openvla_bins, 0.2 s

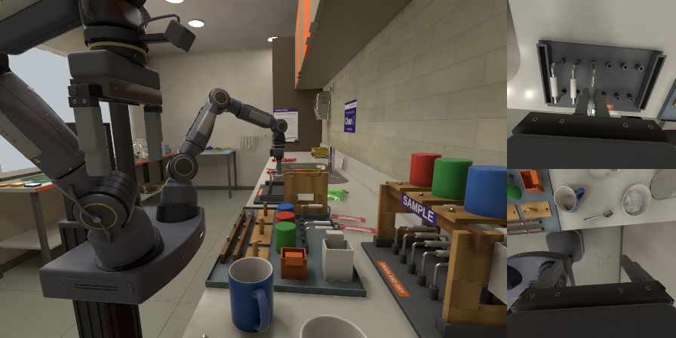R -165 -15 323, 3 98 18, -13 18 -98, 110. L 129 13 1195, 3 98 17, -14 18 -97, 11. Base. Camera 341, -3 -98 -18

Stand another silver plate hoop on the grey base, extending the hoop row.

128 128 128 128 128 128 255 128 129 128 128 128 128 0 128 128 128
